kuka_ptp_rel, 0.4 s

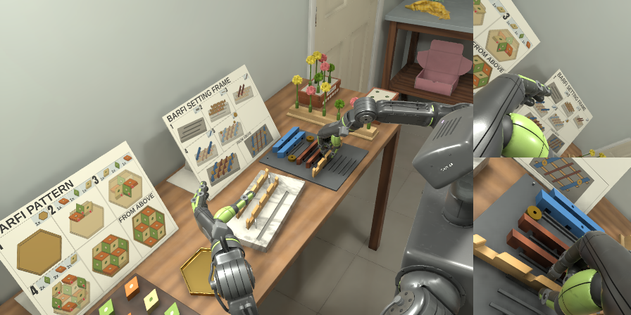R joints -31 86 37 117 68 -66 36, 428 -434 35, 0 -1 -100, 99 -14 0, 0, tips 15 36 124, 16 56 125, 6 43 71, -10 41 64, -21 39 57. L joints 40 34 -2 120 76 -58 91, 482 130 293, 8 -99 11, -99 -7 9, 96, tips 15 12 123, 21 -106 124, 4 -106 125, -13 -107 122, -28 -104 102. Torso joints 274. Base. Camera 68 756 932, 42 -69 -59, -88 -48 -7

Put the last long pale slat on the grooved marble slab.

R: PTP_REL {A1 5.56, A2 3.91, A3 4.03, A4 -1.37, A5 7.28, A6 -7.32, A7 -1.12}
R: SET_middle({middle_x 0.1, middle_y 0.3, middle_z -3.7})
R: SET_ring({ring_x 0.1, ring_y -0.1, ring_z -4.0})
R: SET_little({little_x 0.8, little_y 1.1, little_z -1.3})
